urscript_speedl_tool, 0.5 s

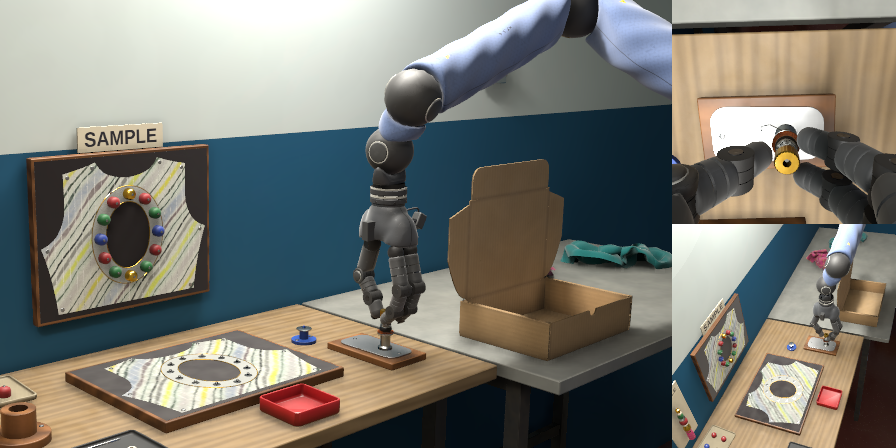R 90 444 1555, 0 100 0, 63 0 -77, 17, tips 0 -21 177, 15 20 178, -15 19 178. Camera 526, 0 19 98, 100 -2 0

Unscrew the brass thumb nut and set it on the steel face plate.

speedl(in_tool([0.005, 0.001, 0.001, 0.00, 0.00, 1.86]), a=5)
rq_move(225)
set_thumb([0.000, 0.000, 0.000])
set_index([0.000, 0.000, 0.000])
set_middle([0.000, 0.000, 0.000])
